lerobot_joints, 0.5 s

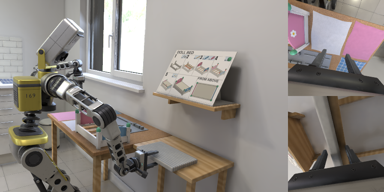R joints 52 70 -122 79 102 69 -96, 449 -484 10, 100 1 0, 0 0 -100, 57. L joints 109 79 -92 124 -81 99 -133, 348 320 242, 9 0 -100, -1 100 0, 60. Torso joints 366. Base. Camera -316 -1362 547, 60 78 -18, 80 -60 6
{"right_j1.pos": 51.8, "right_j2.pos": 70.2, "right_j3.pos": -121.5, "right_j4.pos": 78.9, "right_j5.pos": 102.0, "right_j6.pos": 69.3, "right_j7.pos": -96.2, "right_grip.pos": 52, "left_j1.pos": 109.4, "left_j2.pos": 79.0, "left_j3.pos": -91.8, "left_j4.pos": 124.2, "left_j5.pos": -80.7, "left_j6.pos": 98.6, "left_j7.pos": -133.5, "left_grip.pos": 55, "t1.pos": 366.0, "forward.pos": 0.0, "left.pos": 0.0, "turn_left.pos": 0.0}

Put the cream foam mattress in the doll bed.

{"right_j1.pos": 51.9, "right_j2.pos": 70.1, "right_j3.pos": -121.5, "right_j4.pos": 78.8, "right_j5.pos": 102.0, "right_j6.pos": 69.2, "right_j7.pos": -96.1, "right_grip.pos": 13, "left_j1.pos": 109.4, "left_j2.pos": 78.9, "left_j3.pos": -91.8, "left_j4.pos": 124.2, "left_j5.pos": -80.7, "left_j6.pos": 98.6, "left_j7.pos": -133.4, "left_grip.pos": 55, "t1.pos": 366.0, "forward.pos": 0.2, "left.pos": 0.0, "turn_left.pos": 0.0}
